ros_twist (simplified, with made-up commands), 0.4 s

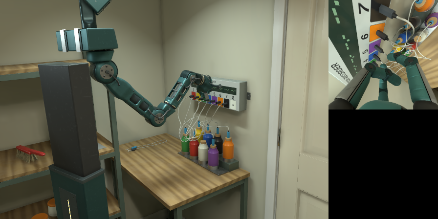R 668 -195 416, 64 13 -76, -69 54 -49, 30, tips 0 29 106, 17 10 152, -17 10 153. Base. Camera -727 -948 755, 77 59 -25, 60 -80 -5

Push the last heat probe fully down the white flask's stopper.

twist: {linear: {x: 0.013, y: 0.149, z: -0.005}, angular: {x: 0.46, y: 0.04, z: -0.09}}
gripper: {position: 0.030}
thumb: {thumb_x: 0.000, thumb_y: 0.000, thumb_z: 0.000}
index: {index_x: 0.000, index_y: 0.000, index_z: 0.000}
middle: {middle_x: 0.000, middle_y: 0.000, middle_z: 0.000}
cmd_vel: {linear: {x: 0.000, y: 0.000}, angular: {z: 0.000}}
